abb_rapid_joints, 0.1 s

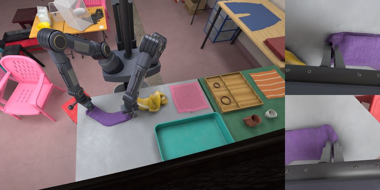R joints 22 33 -18 122 -3 12 14, 331 -366 15, 8 7 -99, -73 -68 -10, 5. L joints -37 66 -7 90 -12 32 51, 433 -89 15, 1 -10 -100, 13 -99 10, 6. Torso joints 506. Base. Camera 840 -90 951, -50 12 -86, 22 98 1
T_ROB_R: MoveAbsJ [21.6,33.3,-18.0,122.3,-3.4,12.4,13.7], vmax, fine, tool0;
T_ROB_R: g_MoveTo 5.1;
T_ROB_L: MoveAbsJ [-37.1,66.3,-7.0,90.1,-11.7,31.7,51.5], vmax, fine, tool0;
T_ROB_L: g_MoveTo 6.1;
Set_torso [506.2];
Set_base [0.0,0.0,0.0];

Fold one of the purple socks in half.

T_ROB_R: MoveAbsJ [21.2,33.6,-18.4,122.2,-3.4,12.3,14.0], vmax, fine, tool0;
T_ROB_R: g_MoveTo 0.0;
T_ROB_L: MoveAbsJ [-37.1,66.5,-7.0,90.0,-11.7,31.8,51.5], vmax, fine, tool0;
T_ROB_L: g_MoveTo 5.9;
Set_base [-0.1,0.1,0.0];
